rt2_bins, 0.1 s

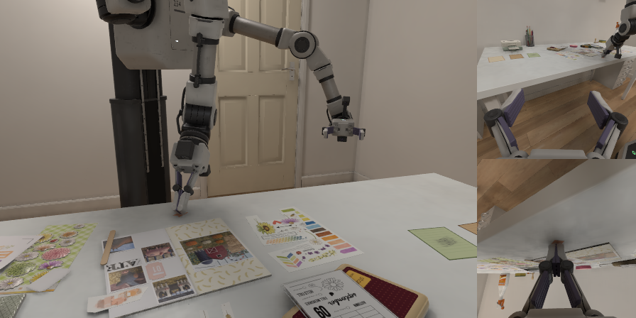R 438 -468 19, 18 -62 -76, 97 26 1, 0. L 637 114 78, 24 -97 -7, -97 -24 0, 96. Camera 851 -975 291, -46 85 -26, 88 48 0

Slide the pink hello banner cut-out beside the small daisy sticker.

0 125 126 128 128 128 130 255 128 128 128 128 128 128 0
